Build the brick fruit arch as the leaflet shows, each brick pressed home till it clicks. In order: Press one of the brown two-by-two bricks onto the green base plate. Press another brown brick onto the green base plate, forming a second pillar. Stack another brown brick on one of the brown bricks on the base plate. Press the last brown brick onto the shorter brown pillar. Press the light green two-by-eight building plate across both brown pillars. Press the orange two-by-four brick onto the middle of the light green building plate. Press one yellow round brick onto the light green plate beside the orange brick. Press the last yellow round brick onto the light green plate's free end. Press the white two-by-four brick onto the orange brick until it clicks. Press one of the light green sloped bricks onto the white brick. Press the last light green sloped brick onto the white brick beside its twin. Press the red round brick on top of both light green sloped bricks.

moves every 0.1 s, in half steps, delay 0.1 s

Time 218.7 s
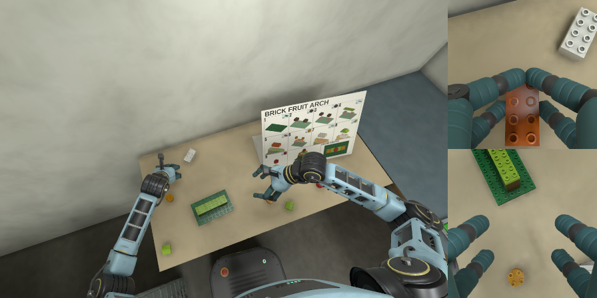C564 R530691306443582501502500600057t519463631i519536631m481536631r481464631e628660270 L440718331499582557600501502004t519512628i519492627m481478631r481522631e425667225

L568482450499550498500m500506499r500493499
L569482448500550497500m500507499e479488473
L569482448500550497500m500508498r500492498
L569482448502552499500m500509498
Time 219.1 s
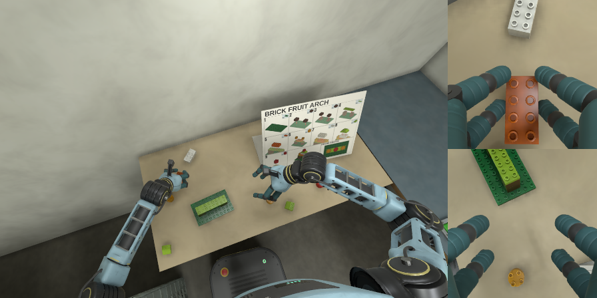C564 R530691306443582501502500600057t519463631i519536631m481536631r481464631e628660270 L451716323514582555597500475020t519518631i519482631m481478633r481522632e421665220

L569482448500552500500m500509497r500491497
L569482448500552500500m500510497r500490497
L568482450500550500500m500510497
L568482450499550498500m500511496r500489496
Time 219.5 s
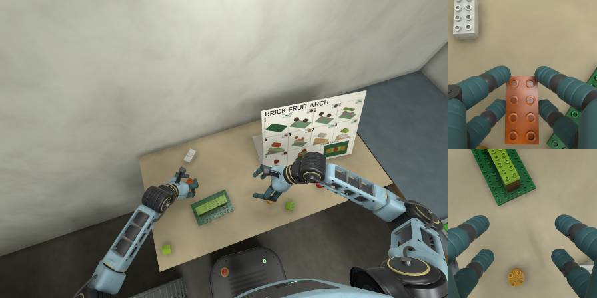C564 R530691306443582501502500600057t519463631i519536631m481536631r481464631e628660270 L464712314531582548584501445021t519518631i519482631m481478632r481522632e417662217

L566482448499550498500m500512496
L566482448499550498500r500488496
L568484447500550500500m500513496r500487496
L566484448500550500500
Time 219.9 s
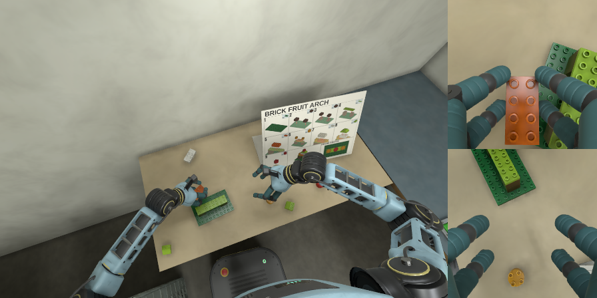C564 R530691306443582501502500600057t519463631i519536631m481536631r481464631e628660270 L474710307542582539568500427021t519518631i519482631m481479632r481522632e416661217

L563486451500548500500m500514495r500486495
L557492456499544498500
L542504466499532498500m500515495r500485495
L529516478499520498500r500484495
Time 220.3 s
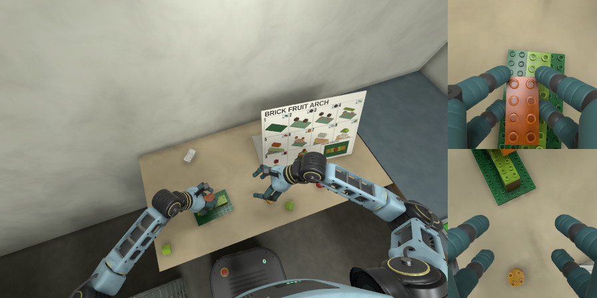C564 R530691306443582501502500600057t519463631i519536631m481536631r481464631e628660270 L484708299550582527547500412021t519518631i519482631m481479632r481521632e417660218

L514518488500510500500m500516494
Lm500517494r500483494
L502504496
Lm500518494r500482494
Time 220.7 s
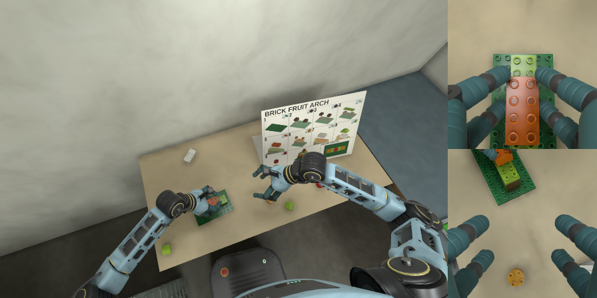C564 R530691306443582501502500600057t519463631i519536631m481536631r481464631e628660270 L487711297552582524541500409021t519518631i519482631m481479632r481521632e418662219

hold
Lm500519493r500481493
Lr500480493
L500502497m500520493
L500506497500498500500r500479493
L500510497m500521492
L502512499r500478492
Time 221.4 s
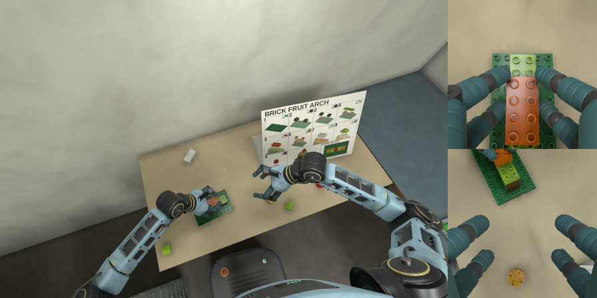C564 R530691306443582501502500600057t519463631i519536631m481536631r481464631e628660270 L487711297552582524541500409021t519518631i519482631m481479632r481521632e418662219

L502512499m500522492
L502514499r500477492
L502518499m500522491r500477491
L503520500m500523491r500476491
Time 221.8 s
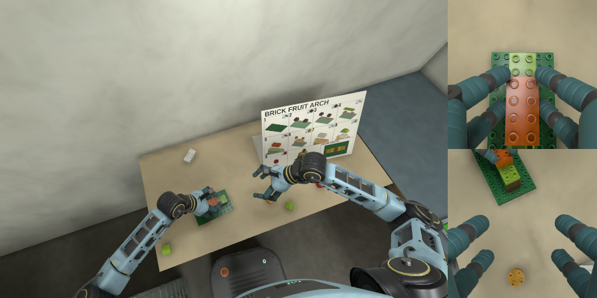C564 R530691306443582501502500600057t519463631i519536631m481536631r481464631e628660270 L487713297552582524542500409021t519518631i519482631m481479632r481521632e418662219

hold
Lm500524491r500476491
Lr500475490
L502516499m500525491
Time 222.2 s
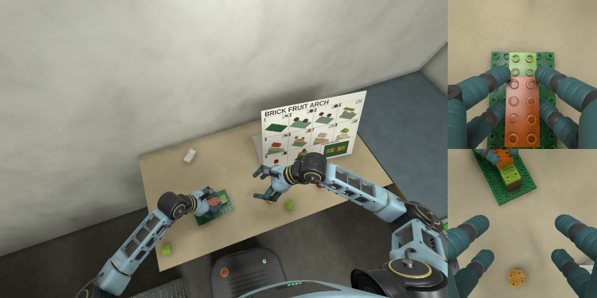C564 R530691306443582501502499600057t519463631i519536631m481536631r481464631e627660270 L487713297552582524542500409021t519518631i519482631m481479631r481521631e418662219

Lr500474490
L502514499t500507500i500493500m500519492r500480492
L502506499t500518500i500481500m500506496r500493496
L502500499t500521500i500479500m500499498r500500497
L502496499m500496499r500503498
Lm500493500r500506499
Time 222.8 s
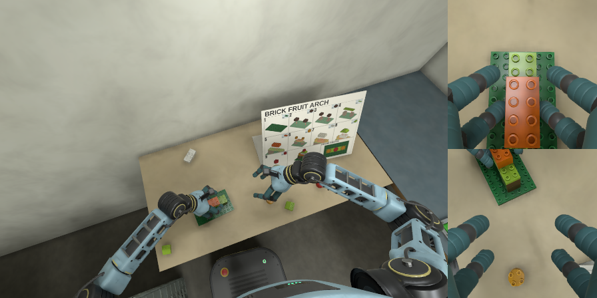C564 R530691306443582501502500600057t519463631i519536631m481536631r481464631e628660270 L487714297552582524542500409048t519533631i519469632m481478630r481522630e418663219

L500492497m500490500r500508500
L500488497m500486501r500511501
L502478499m500487501r500512502
L498470504r500510501
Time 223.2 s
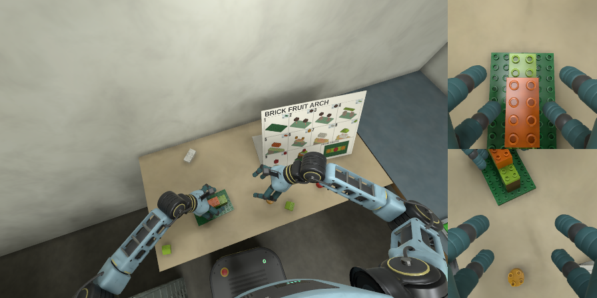C564 R530691306443582501502500600057t519463631i519536631m481536631r481464631e628660270 L487713297552582524542500409064t519540631i519461631m481469630r481529629e418662219

L490468525r500507501
L478472545
L475486551
L480496544
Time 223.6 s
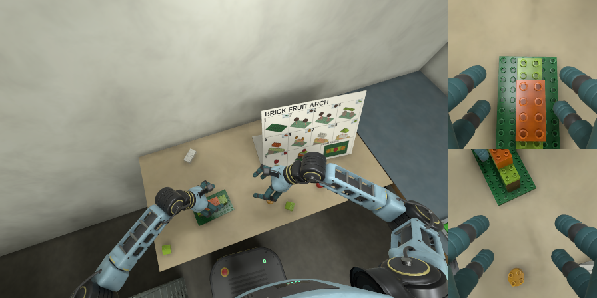C564 R530691306443582501502500600057t519463631i519536631m481536631r481464631e628660270 L486708300552582524542500409064t519540631i519461631m481461631r481539631e418661221

L485506526
L494510511
L498516504
L501522502
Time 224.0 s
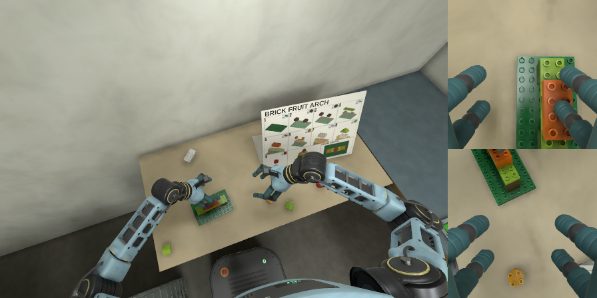C564 R530691306443582501502500600057t519463631i519536631m481536631r481464631e628660270 L483708306552582524542500409064t519540631i519461631m481460631r481540631e419661225

L504532505
L507542508
L505542509
L507538508r500498502
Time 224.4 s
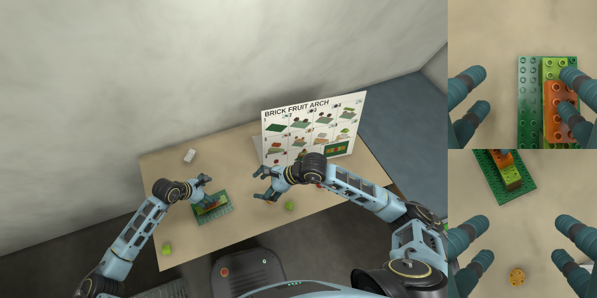C564 R530691305443582502502499600057t519463631i519536631m481536631r481464631e627660270 L483710307553582522542498409064t519540631i519461631m481460631r481542629e421662227

hold
L506532500r500495504
L503520495r500494505
L499504490r500493505
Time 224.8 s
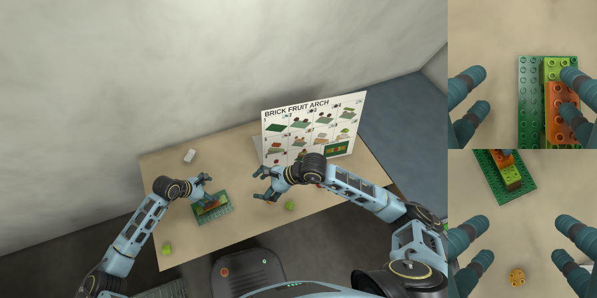C564 R530691305443582502502499600057t519463631i519536631m481536631r481464631e627660270 L483711307553582520541496409064t519540631i519461631m481460631r481544628e421662228

L499492490
L501486492r500494504
L500486494
hold
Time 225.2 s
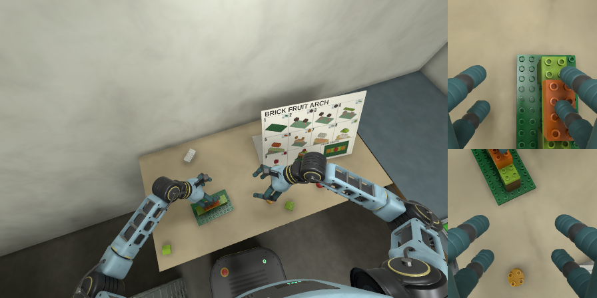C564 R530691306443582501502500600057t519463631i519536631m481536631r481464631e628660270 L483709306552582522542498409064t519540631i519461631m481460631r481539633e420662226

L502492496504500499500r500497500
Lr500502498
Lr500504497
hold
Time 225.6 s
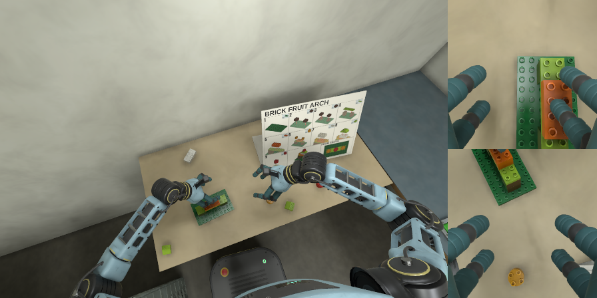C564 R530691306443582501502500600057t519463631i519536631m481536631r481464631e628660270 L483708306552582524542500409064t519540631i519461631m481460631r481536634e419661225

R505506496500498500500t500489500i500512500m500512500r500488500 L492496499500498500500e502504496
R512518495500494500500 L476490502500494500500
R523544490500488497500t500490500 L451480505500486500500
R536578487500478494500i500505500 L424470510500476500500
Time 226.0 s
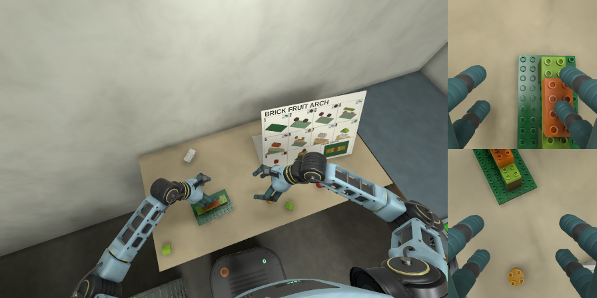C564 R530692306443582501501500600071t519456631i519543631m481543632r481457631e628660269 L482708306552582524543500410064t519540631i519461631m481460631r481540631e419661224

R547604484500470494500 L401462514500470500500
R552618481500464494500 L387458516501464502500
R548612482500466494500 L378456515501462502500
R538592486500474494500 L377456516501462502500
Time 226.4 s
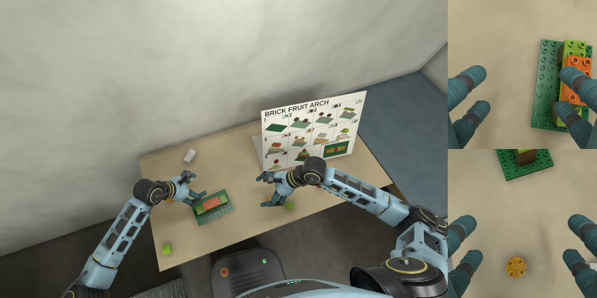C564 R537706304445583493486500599080t519452631i519548631m481548631r481452631e631660266 L467702309548582532556500417064t519540631i519461631m481460631r481540631e414656219

R523564490502484496500 L377456516500462500500
R513534494500492497500 L381458515500462500500
R505514496 L395462513500466500500
L416468509501474502500
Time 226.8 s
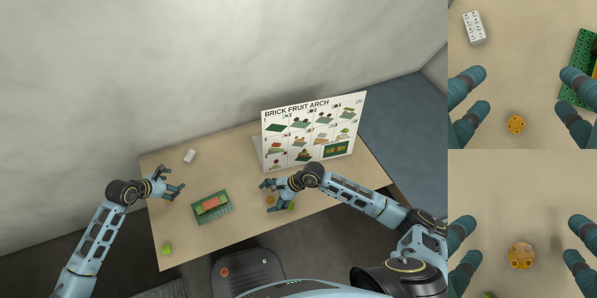C564 R542719302448585486474500597080t519452631i519548631m481548631r481452631e631661264 L447695312540582542572500431064t519540631i519460631m481460631r481540631e409649214

L444478506501482502500
L470488502
hold
hold
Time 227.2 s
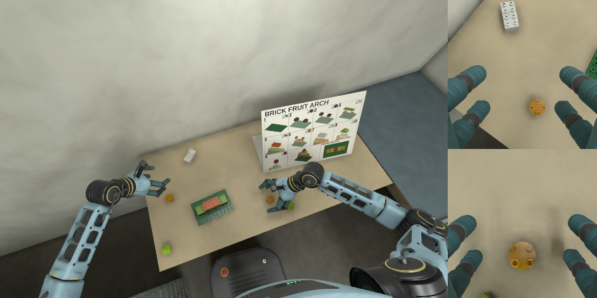C564 R542720302449585486474500597080t519452631i519548631m481548631r481452631e631661264 L435691313534582546580500441064t519540631i519460631m481460631r481540631e407646211

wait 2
L502498499
R502502499t500505500i500494500m500495500r500505500
R503518497t500511500i500488500m500489500r500511500
R503536495t500511500m500489500r500512500
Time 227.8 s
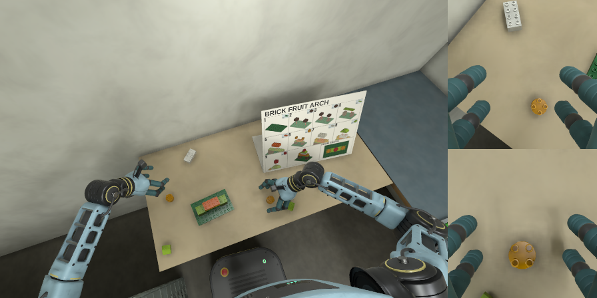C564 R542720302449585486474500597072t519456631i519544631m481545631r481456631e631662264 L435691313534582547581500441064t519540631i519460631m481460631r481540631e407645211

R502540496t500511500i500488500m500489500r500511500
R502534496t500512500i500488500m500488500r500512500
R500520497t500512500i500488500m500488500r500512500
Rt500512500i500488500m500488500r500512500
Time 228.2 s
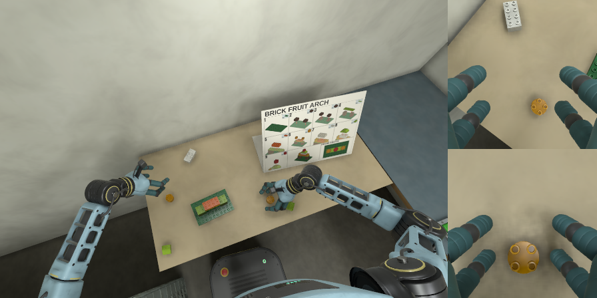C564 R542726301449585486474500597048t519468631i519532631m481533631r481467631e630663263 L435691313534582547581500441064t519540631i519460631m481460631r481540631e407645211

Rt500511500i500488500m500487500r500512500
R502500499t500504499i500494499m500494499r500506499
Rt500512496i500482494m500482494r500518494
R502498499t500504499i500495498m500494498r500506498
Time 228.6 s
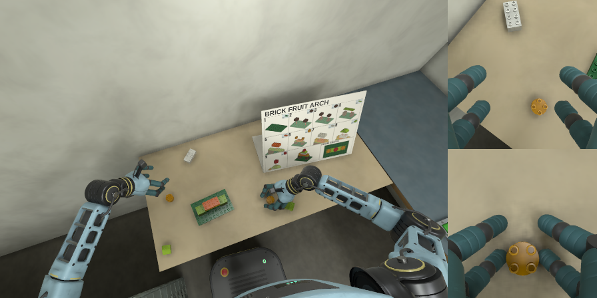C564 R542726301449585486474500597025t519479631i519521631m481523631r481478631e630663263 L435691313534582547581500441064t519540631i519460631m481460631r481540631e407645211

R502484499t500510497i500485495m500482494r500517494
R496466498t500512495i500482492m500473489r500527489
R475448498502498499500r500526489
R448438498500494500500t500505499i500493497m500478492r500522492
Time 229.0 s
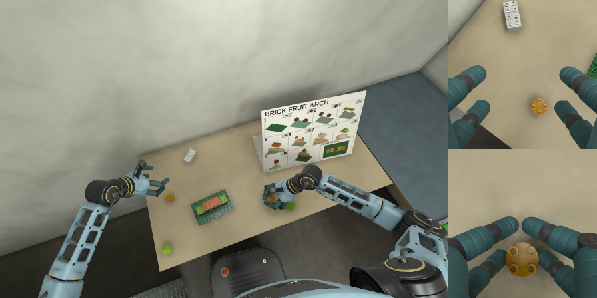C564 R542723301449585486474500597000t519492627i519504625m481521631r481479631e630663263 L435691313534582547581500441064t519540631i519460631m481460631r481540631e407646211

R414442498500490500500t500490504i500514506m500497500r500503500
R392452498500488500500t500490504r500504500
R378462497500488500500i500513505m500495500r500505500e399538548
R373468496501488502500r500506500
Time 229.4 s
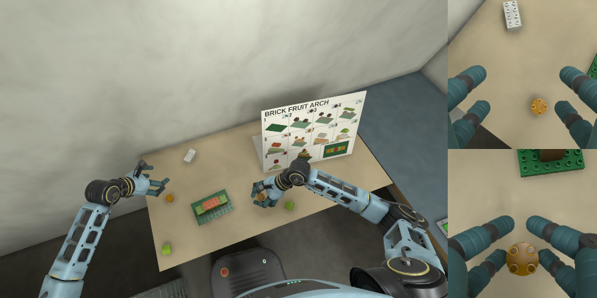C564 R528715301450585483469500595013t519484630i519513630m481522632r481478632e623665269 L435691313534582547581500441064t519540631i519460631m481460631r481540631e407646211

R371472495501488502500t500499501m500493499r500507499
R373476496501488502500m500492499r500508499
R381478497501488502500
R394486496500490500500m500491498r500509498
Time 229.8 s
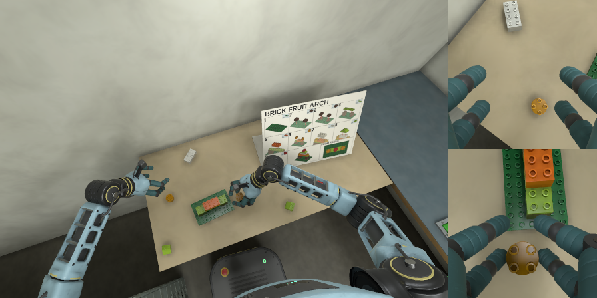C564 R507710301451585480462500593020t519482631i519518631m481522632r481478632e605670277 L435691313534582547581500441064t519540631i519460631m481460631r481540631e407645211

R424500497500492500500m500490497r500510497
R455514497m500489497
R482516497501498502500r500511497
Rm500488496r500511496
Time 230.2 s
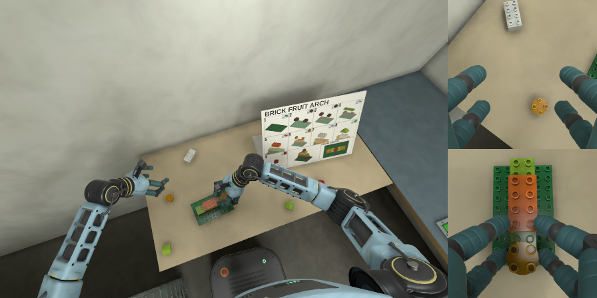C564 R494711300453585477458501591020t519482631i519518631m481522632r481478633e591670281 L435691313534582547581500441064t519540631i519460631m481460631r481540631e407645211

R502504499r500512496
Rm500487496
Rr500513495
Rm500486495r500514495
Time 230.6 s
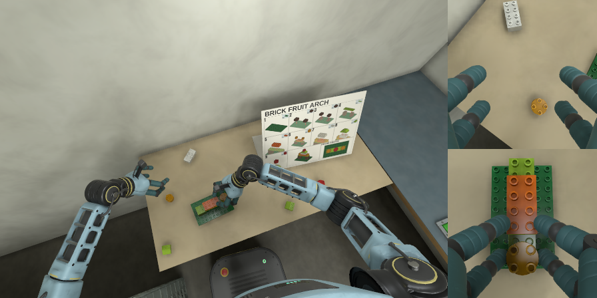C564 R494712300452585478458500591020t519482631i519518631m481521632r481478632e590670280 L435691313534582547581500441064t519540631i519460631m481460631r481540631e407645211

R500498497
R495494494500498500500m500485495r500515495
R491494492m500485495
Rm500484494r500516494
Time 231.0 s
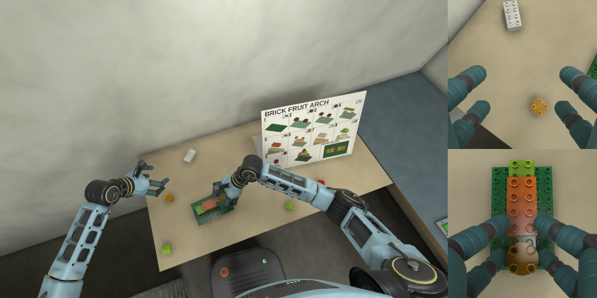C564 R493711300452585478458500591020t519482631i519518631m481521632r481479632e590670281 L435691313534582547581500441064t519540631i519460631m481460631r481540631e407645211

R496502495r500517494
R502506499m500483494
R502510499r500518494
R502512499m500482493r500518493
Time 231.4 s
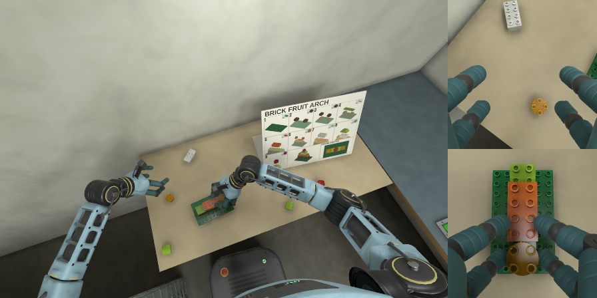C564 R492712299452585477457500590020t519482631i519518631m481521632r481479632e589670281 L435691313534582547581500441064t519540631i519460631m481460631r481540631e407645211

R502514499r500519493e495508491
R500518497m500481493
R500518497m500481493r500520493
Rm500480493
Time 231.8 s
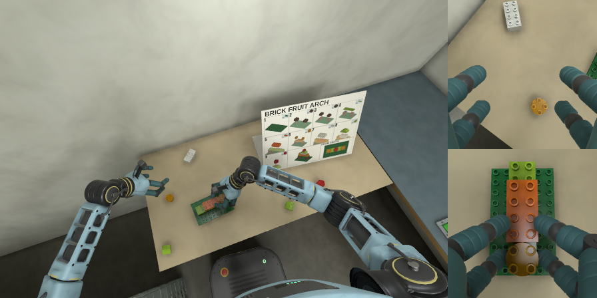C564 R492714299452585478457500590020t519482631i519518631m481521631r481479631e588671280 L435691313534582547581500441064t519540631i519460631m481460631r481540631e407645211

Rr500521493
Rr500521492
Rm500479492r500522492
hold
Rt500493500i500507501m500484494r500516494
R502504499t500482500i500519501m500498497r500503497
R502500499t500479500i500522500m500505498r500496498
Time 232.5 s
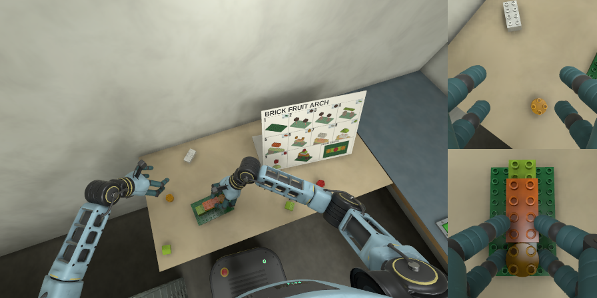C564 R492714299452585478457500590022t519481631i519519631m481521631r481479631e588671280 L435691313534582547581500441064t519540631i519460631m481460631r481540631e407645212

R502498499m500508499r500493499
Rm500510499r500491499
R503492497m500513501r500488500
R502488496i500501500m500512502r500488501
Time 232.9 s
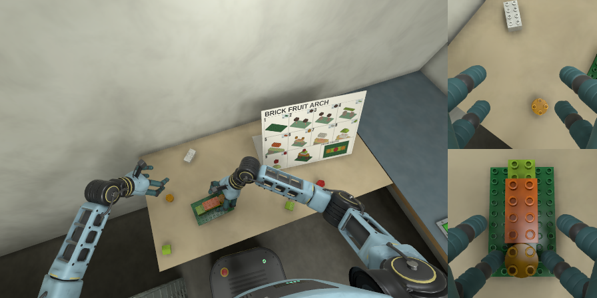C564 R492714299452585477457500590062t519461631i519539631m481527629r481473630e588671280 L435691313534582547581500441064t519540631i519460631m481460631r481540631e407645211

R502474496m500509502r500490502
R500460503
R491458523m500503500
R484468546
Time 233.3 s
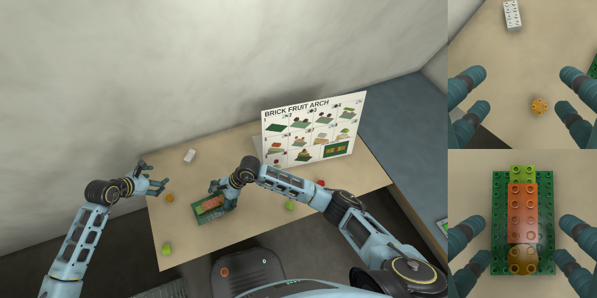C564 R492711299452585477457500590064t519460631i519540631m481538631r481461631e588670280 L435691313534582547581500441064t519540631i519460631m481460631r481540631e407645211

R481482551
R484494543
R492504525
R498510513
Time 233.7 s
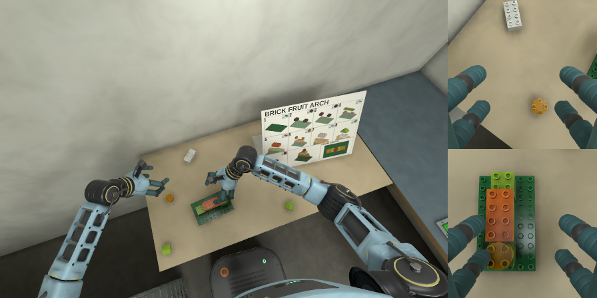C564 R489707306453585477457501590064t519460631i519540631m481540631r481460631e583667284 L435691313534582547581500441064t519540631i519460631m481460631r481540631e407645211

R500516503
R500522500
R496528498
R493530501
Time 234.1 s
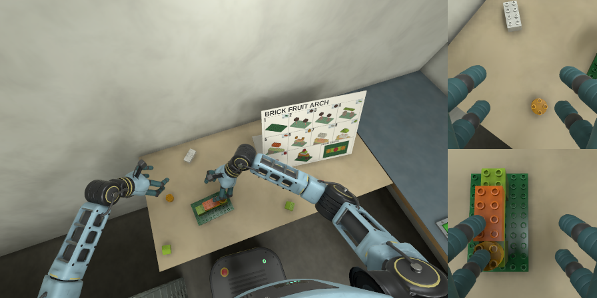C564 R488709308452585477457500590064t519460631i519540631m481540631r481460631e582666284 L435691313534582547581500441064t519540631i519460631m481460631r481540631e407645211

R493530501r500499500
R494530500
hold
R497524497r500501503
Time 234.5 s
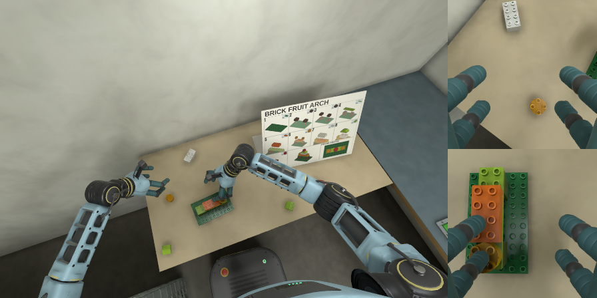C564 R487711309453585475457502590064t519460631i519540631m481540631r481459629e579666284 L435691313534582547581501441064t519540631i519460631m481460631r481540631e407645212

R503514495
R508500493r500502504
R508488493r500502504e519512491
R508480493
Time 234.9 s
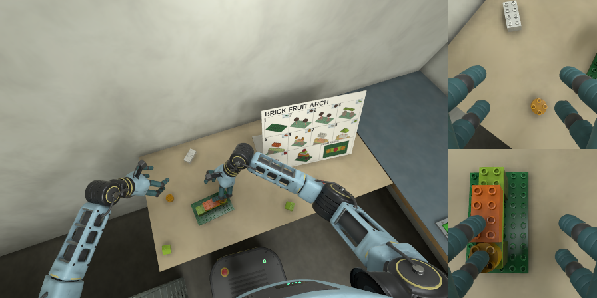C564 R488710308454585475457503590064t519460631i519540631m481540631r481460630e580666285 L435691313534582547581500441064t519540631i519460631m481460631r481540631e407646212

R506482495
R505486496r500499500
Rr500499499
Rr500499498
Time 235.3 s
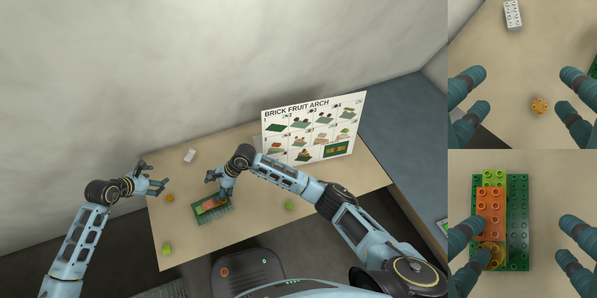C564 R488708308453585477457501590064t519460631i519540631m481540631r481461633e582667284 L435691313534582547581500441064t519540631i519460631m481460631r481540631e407645211

L502500499
Rr500500499
R511494498500502500500 L503502497500498500500t500508500i500491500m500491500r500508500
R530486495501508502500 L506508495500494500500
R559474494500516503500 L509522492500484500500
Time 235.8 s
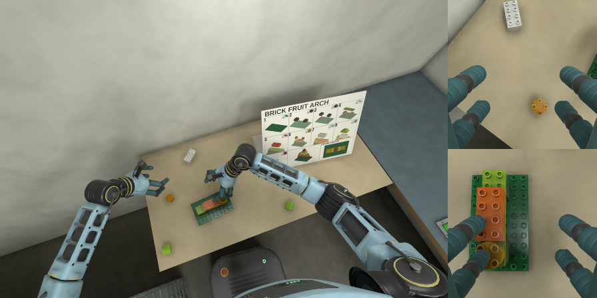C564 R488708308452585477457500590064t519460631i519540631m481540631r481460631e582667284 L435691313534582547581500441066t519541631i519459631m481459631r481541631e407645211

R591464493498528504500 L509536489498470501500
R614454491498536504500 L511546488498460501500i500499500m500499500
R630450488498540504500e632500457 L512550487497454503500
R634448487498542504500e634490450 L512554487498452501500
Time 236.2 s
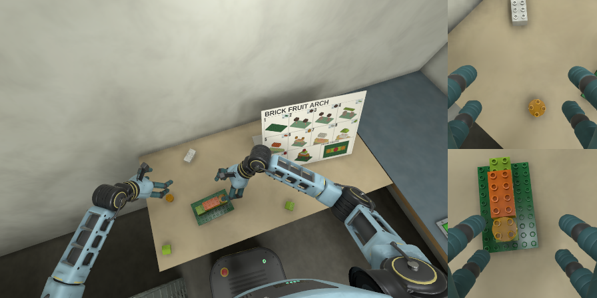C564 R500703308448584484470499595064t519460631i519540631m481540631r481460631e596668281 L436696312527582550588500453080t519548631i519452631m481452631r481548631e407646209

R634448487498540504500e633480443 L512556487497450500500
R620454489498536504500 L511558488497448500500
R596462492498530504500 L512558487496448501500
R566474494498520501500 L510556487496450501500
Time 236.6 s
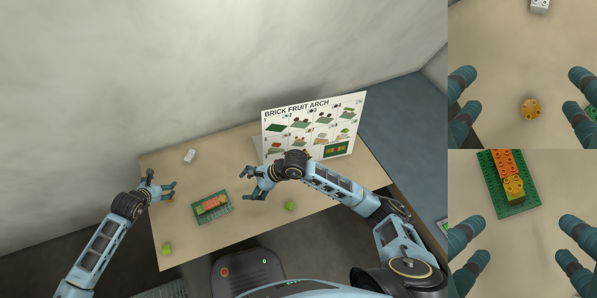C564 R521694306443582497493499600064t519460631i519540631m481540631r481460631e618666273 L437706310512583554598499479080t519548631i519452631m481452631r481548631e409650208

R536486496 L508554488498450501500
L506552489498456501500
L506544492498466501500
L505532493498478501500
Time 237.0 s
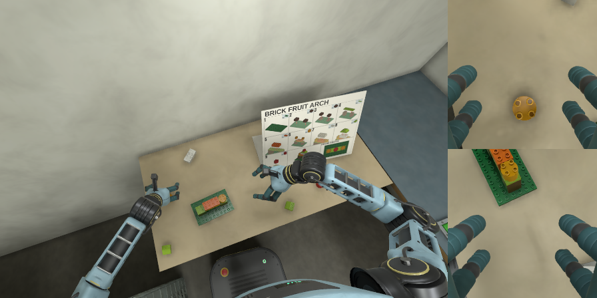C564 R530691306443582501502500600064t519460631i519540631m481540631r481460631e627662269 L438715309497584554600500506080t519548631i519452631m481452631r481548631e413657208

L503518495
L502508496500496500500
hold
hold
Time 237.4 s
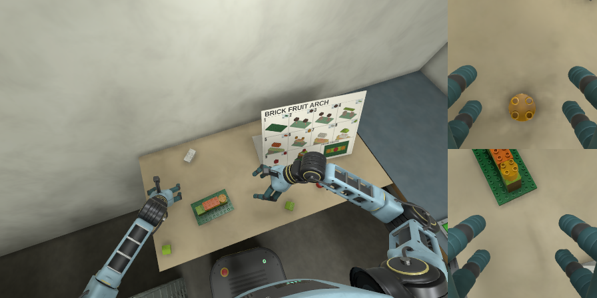C564 R530691306443582501501500600064t519460631i519540631m481540631r481460631e627662269 L438719308491585552599500516080t519548631i519452631m481452631r481548631e415660209

hold
L500518497t500488500i500511500m500513500r500488500
L500536497500498500500
L500542497t500488500i500511500m500513500r500488500
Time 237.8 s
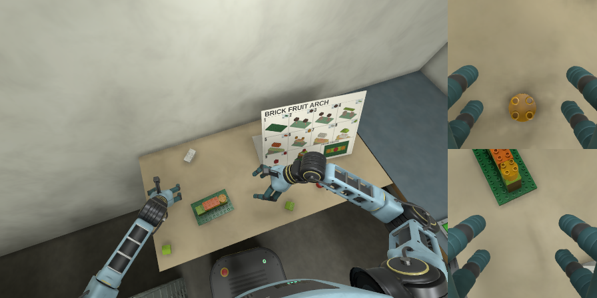C564 R530691306443582501501500600064t519460631i519540631m481540631r481460631e627662269 L438721308492585552599500516071t519543631i519456631m481457631r481544631e415661209

L500534497t500488500i500511500m500512500r500488500
L500520497500500500500t500488500i500512500m500512500r500488500
Lt500488500i500512500m500512500r500488500
Lt500488500i500512500m500512500r500488500
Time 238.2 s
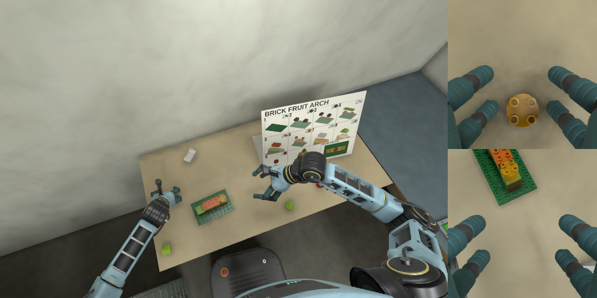C564 R530691306443582501501500600064t519460631i519540631m481540631r481460631e627662269 L438726308491585552599500517044t519528631i519469632m481471631r481530631e417663209

Lt500495500i500511500m500505500r500494500
Lt500495500i500506500m500505500r500494500
L502496499t500499499i500502499m500502499r500498499
L502482499t500495499i500506498m500508498r500491498
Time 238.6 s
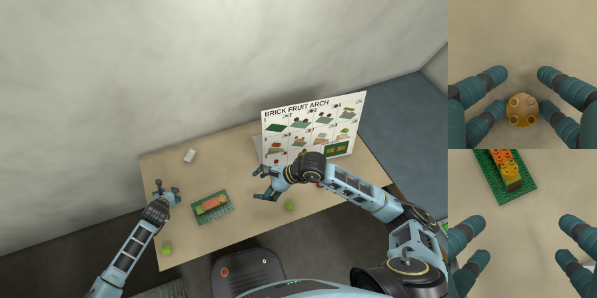C564 R530691306443582501501500600064t519460631i519540631m481540631r481460631e627662269 L438726308491585552599500517025t519520631i519480631m481478631r481523632e417663209

L503466497500502500500t500491497i500512495m500515495r500485495
L510456494500508500500t500488496i500518493m500520493r500479492
L518454490500516500500t500491496i500514494
L528460486500528500500t500506502i500493503m500503500r500497500
